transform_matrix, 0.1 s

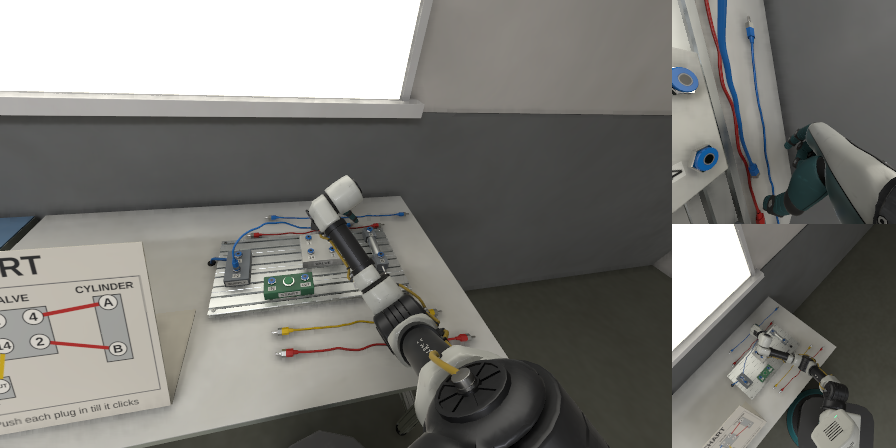R 559 -539 64, -5 -59 -80, 99 -10 1, 50, tips 15 2 124, 15 92 126, 6 43 74, -10 40 66, -22 40 59. Base. Head -41 36. Camera 112 -62 565, 55 -53 -65, -65 -76 7
matrix: 0.087 0.995 -0.054 0.559 0.799 -0.103 -0.593 -0.539 -0.595 0.008 -0.804 0.064; gripper: 0.050; thumb: 0.015 0.002 0.124; index: 0.015 0.092 0.126; middle: 0.006 0.043 0.074; ring: -0.010 0.040 0.066; little: -0.022 0.040 0.059
base: 0.000 0.000 0.000
head: -0.715 0.620

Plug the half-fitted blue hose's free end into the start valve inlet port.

matrix: 0.107 0.992 -0.071 0.559 0.804 -0.129 -0.580 -0.540 -0.584 0.005 -0.811 0.049; thumb: 0.016 0.002 0.124; middle: 0.006 0.044 0.074; little: -0.021 0.040 0.059
head: -0.714 0.620
